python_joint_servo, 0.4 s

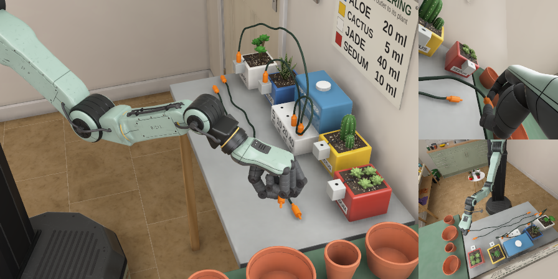R joints 24 46 69 0 -60 -13, 842 -324 91, 23 -25 -94, 94 -21 28, 3, tips 22 40 129, 24 69 131, 8 54 76, -14 52 68. Torso joints 532. Camera 792 -1160 907, -10 79 -61, 99 9 -5
arm.servo_j([0.414, 0.795, 1.205, 0.001, -1.047, -0.232])
arm.gripper.move(0.003)
arm.move_thumb(0.022, 0.040, 0.129)
arm.move_index(0.024, 0.069, 0.131)
arm.move_middle(0.008, 0.054, 0.076)
arm.move_ring(-0.014, 0.052, 0.068)
torso.move(0.532)

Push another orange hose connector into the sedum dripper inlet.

arm.servo_j([0.415, 0.798, 1.261, -0.015, -1.061, 0.242])
arm.gripper.move(0.000)
arm.move_thumb(0.026, 0.062, 0.117)
arm.move_index(0.029, 0.048, 0.117)
